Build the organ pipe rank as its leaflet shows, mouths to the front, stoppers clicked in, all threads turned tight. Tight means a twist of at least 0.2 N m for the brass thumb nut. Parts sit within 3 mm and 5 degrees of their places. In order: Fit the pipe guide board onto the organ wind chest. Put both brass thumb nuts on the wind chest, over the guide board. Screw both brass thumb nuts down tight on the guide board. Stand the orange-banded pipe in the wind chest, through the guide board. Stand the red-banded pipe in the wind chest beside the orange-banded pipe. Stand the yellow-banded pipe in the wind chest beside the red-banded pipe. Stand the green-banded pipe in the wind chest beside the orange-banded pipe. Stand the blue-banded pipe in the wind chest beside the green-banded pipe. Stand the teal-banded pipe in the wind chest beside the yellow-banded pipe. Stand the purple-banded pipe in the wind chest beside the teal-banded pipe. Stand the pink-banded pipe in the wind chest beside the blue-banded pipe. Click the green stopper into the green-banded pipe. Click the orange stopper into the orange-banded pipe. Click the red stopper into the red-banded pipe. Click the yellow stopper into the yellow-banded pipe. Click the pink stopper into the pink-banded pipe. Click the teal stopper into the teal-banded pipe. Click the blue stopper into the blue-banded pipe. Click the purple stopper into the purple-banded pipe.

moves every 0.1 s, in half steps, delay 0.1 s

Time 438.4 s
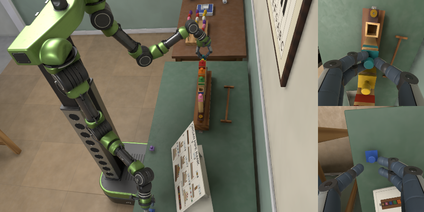C550 R435854372499600500513500599026t500478646i512520647m488520647e380777451 L530799595498600497599501485009t500513644i512487645m488487646e435768575

L496524499
L498526500
L496530501
L496530501
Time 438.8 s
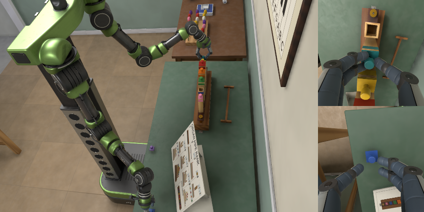C550 R434854372500600500513500599026t500478646i512520647m488520647e380777451 L530801595499600498599501485009t500514645i512487645m488488645e434768575

Lt500493497i500504499m500504499
L498518500t500497499i500501500m500501500
L496508501t500501500i500499501m500499501
L496502501t500502500i500497501m500497501
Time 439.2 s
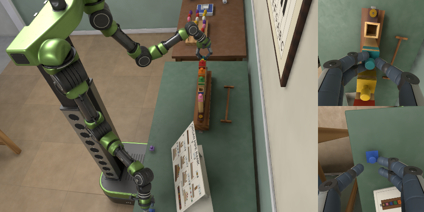C550 R434854372500600500513500599026t500478646i512520647m488520647e380777451 L530801595499600498599501485009t500515644i512488644m488488644e434768575

L496496501t500503500i500495501m500495501
L496494501t500505500i500494501m500494501
L494492501t500510501i500487502m500487502
L496482501i500486502m500487502
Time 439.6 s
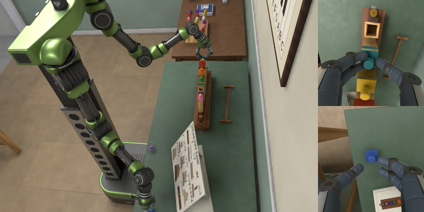C550 R435854372499600500513500599026t500478646i512520647m488520647e380777451 L530801595498600497599502485017t500518644i512484645m488484645e434768575

L496470501i500492502m500492501
L498452500i500498501
L498444500m500501500
L498454500m500501500
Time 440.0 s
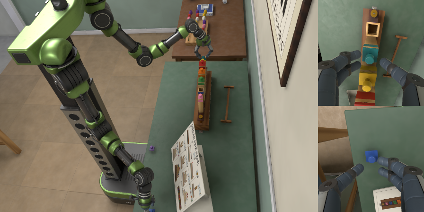C550 R435854372499600500513500599026t500478646i512520647m488520647e380777451 L530794595498600497599501485034t500525645i512474647m488474646e436767576

L498474500
hold
hold
hold
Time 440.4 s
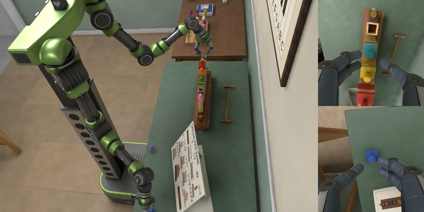C550 R435854372499600500513500599026t500478646i512520647m488520647e380777451 L530791595498600497599501485033t500525645i512475647m488475646e437767576

R498518500 L498486500
R498536500 L491474495500502498500t500497500i500504500m500504500
R498546500 L460460476501510496500i500503500m500502500
R498544500 L421456452501520494500i500503500m500503500
R498536500500502498500 L393462429501528494500t500497499i500503499
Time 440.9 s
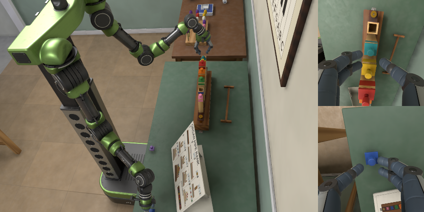C550 R435859372499600500513500599026t500478646i512520647m488520647e381777450 L529788594499600497599501484029t500524645i512477647m488477646e436767576

R496528501t500505500i500496500m500496500 L382474414501534496500t500494498i500506498m500506498
R498520500i500495500m500495500 L386496404502536498500t500498500i500502500m500501500
R500516500t500506500i500495500m500495500 L397516396502538502500t500496499i500503499m500504499
Rt500506500i500495500m500495500 L408534390501538504500t500503501i500498501m500498501
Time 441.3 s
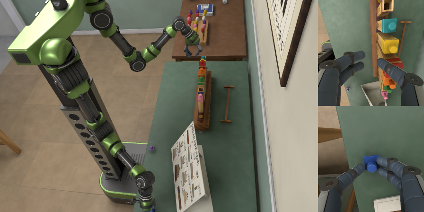C550 R434864372500600500513500599020t500481646i512518647m488518647e382777449 L511783581502600499594497467021t500519644i512481645m488481645e422773570

Rt500502499i500498499m500499499 L416546386501538504500t500503501i500498501
Rt500505498i500496499m500496499 L422554385501538504500
Rt500509496i500493497m500493497 L424558385501538504500
Rt500507497i500494498m500494498 L426558385498538502500
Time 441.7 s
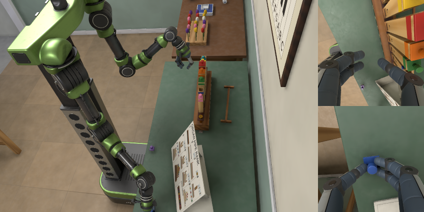C550 R435866372500600500514500599012t500485645i512514646m488514646e383777448 L496790562501600500585499447025t500522645i512480647m488480646e406777565

Rt500504499i500495499m500496499 L428562386496538503500
R498492502t500505498m500496499 L429564390494538501500
R498486502 L429570392492538501500
R498474502i500495498 L428576397492536499500
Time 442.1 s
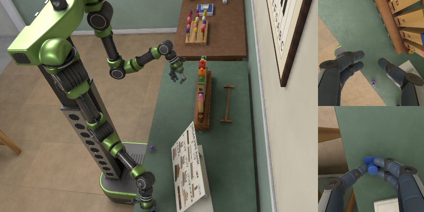C550 R435865372500600500514500599009t500487645i512513646m488513646e383777448 L484800543499600500571500429026t500522645i512479647m488479646e393777564

R501464508500498500500 L426580401490536500500
R521452539502488502500 L425582403490536500500
R544444578503478506500 L425584405492536499500
R559440608503470506500 L427584403494534501500
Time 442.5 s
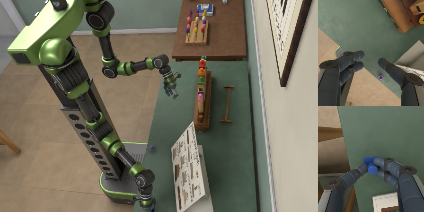C550 R436860373500600500512500599009t500487644i512513646m488512646e381777450 L472813525499600496554497416026t500522645i512479647m488479646e383777567

R567436619505466505500t500506498i500494498m500495498 L429584402496534501500
R565436623505466505500t500507498m500494498 L430580400498534500500
R565434623507464505500t500508497i500493497m500493497 L428576397500536500500
R563434623505464505500 L427574395502536500500
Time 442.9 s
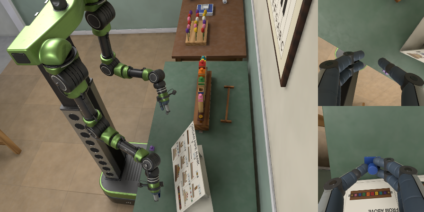C550 R447849394496600501491498600008t500487644i512513646m488512646e375777455 L459829507497600495533496406026t500522645i512479647m488479646e382776572

R563434623507466503500 L425572393504536499500
R561434623505466503500 L425572393504534497500
R562434625507466503500 L425572395502534498500
R560434626505466503500 L428568401499532496500
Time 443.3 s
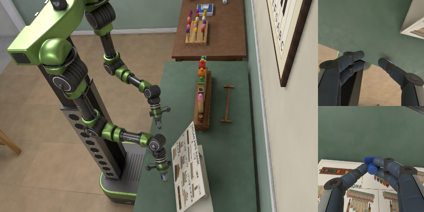C550 R457839412493600502474496596008t500488644i512513646m488512645e374777455 L448840491497600499516499401026t500522645i512479647m488479646e387777572

R560432626504466501500 L434562410499528496500
R560432626504466501500 L443552424499524496500
R560432626504466501500 L455540441500518498500
R558432626504466501500 L471524462500512500500
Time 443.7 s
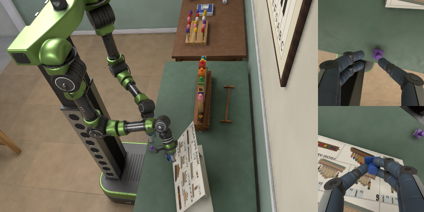C550 R467828433491600502455494589008t500488644i512513646m488512645e378777454 L437851476500600500498500400026t500522645i512479647m488479646e394777566

R556430626504466499500
R554430627502466500500 L495502495498502500500
R554430627502466498500
R556432626502466498500
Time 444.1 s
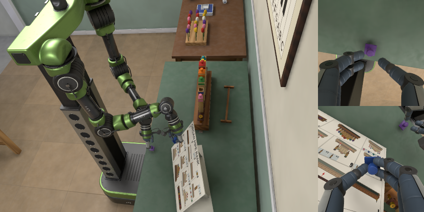C550 R477817454491600501438493579008t500488644i512513646m488512645e387777456 L433854471500600501493501400026t500522645i512479647m488479646e396777562

R558434626502466498500
R560436626502466498500t500505498i500494498m500494498
R564440625502466498500t500504499i500495499m500496499
R568442624502466498500
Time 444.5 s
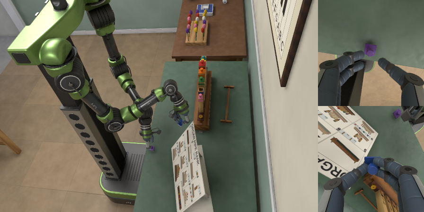C550 R487806475492600499424494565008t500487644i512513646m488512645e400774462 L433854471500600500493500400026t500522645i512479647m488479646e396777563

R571444622501466496500
R573446621501466496500t500505498m500495498
R573450621503466493500t500506498i500495498
R574458625503466493500t500507497i500494497m500494497
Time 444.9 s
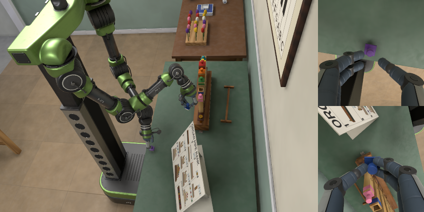C550 R501795498494600498411495546008t500487645i512512646m488512646e417766474 L433854471500600500493500400026t500522645i512479647m488479646e396777563

R572468626503466493500t500508497i500493497m500493497
R567484621503466493500
R561502609505468495500
R550518591505474495500
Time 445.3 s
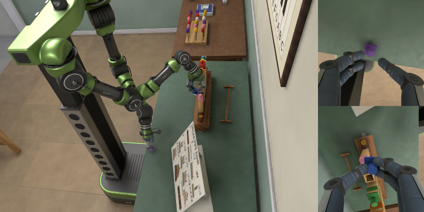C550 R512791517496600498405497530008t500487645i512512646m488511645e425759482 L433854471500600500493500400026t500522645i512479647m488479646e396777563

R536526569505480495500
R519522541
R507512519
hold
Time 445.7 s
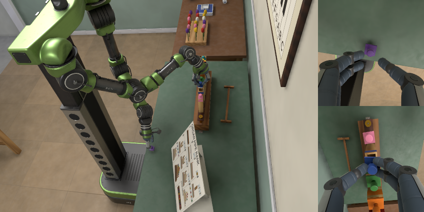C550 R519794530498600499401499517008t500487645i512512646m488511645e430753488 L433854471500600500493500400026t500522645i512479647m488479646e396777563

Rt500504499i500496499m500496499
hold
hold
Rt500505498
